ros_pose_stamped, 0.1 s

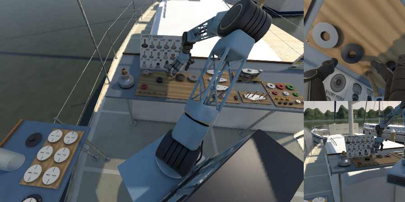R 570 -525 88, 1 2 -100, 9 100 2, 95, tips 0 -60 176, 30 122 159, 0 58 178, -30 124 157. Base. Camera 2 161 770, 50 -34 -79, -56 -83 0
pose: {position: {x: 0.5699, y: -0.5254, z: 0.0878}, orientation: {x: 0.044, y: 0.999, z: 0.011, w: 0.005}}
gripper: {position: 0.0954}
thumb: {thumb_x: 0.0000, thumb_y: -0.0603, thumb_z: 0.1762}
index: {index_x: 0.0303, index_y: 0.1222, index_z: 0.1593}
middle: {middle_x: 0.0000, middle_y: 0.0584, middle_z: 0.1781}
ring: {ring_x: -0.0303, ring_y: 0.1244, ring_z: 0.1573}
base: {forward: 0.0000, left: 0.0000, turn_left: 0.000}

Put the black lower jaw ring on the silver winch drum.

pose: {position: {x: 0.5669, y: -0.5321, z: 0.0646}, orientation: {x: 0.041, y: 0.999, z: 0.007, w: 0.002}}
thumb: {thumb_x: 0.0000, thumb_y: -0.0606, thumb_z: 0.1761}
index: {index_x: 0.0303, index_y: 0.1255, index_z: 0.1560}
middle: {middle_x: 0.0000, middle_y: 0.0581, middle_z: 0.1781}
ring: {ring_x: -0.0303, ring_y: 0.1236, ring_z: 0.1580}
base: {forward: 0.0002, left: 0.0000, turn_left: 0.000}
